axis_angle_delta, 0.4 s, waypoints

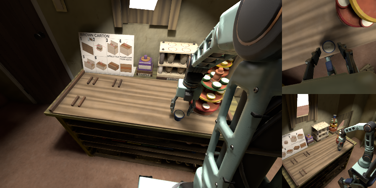R 419 -6 88, 0 0 -100, -11 -99 0, 70. Base. Head 8 45. Camera 0 146 606, 70 10 -71, 14 -99 0

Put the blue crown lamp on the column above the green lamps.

position: 0.0 0.1 -4.0
head: 0.1 0.1
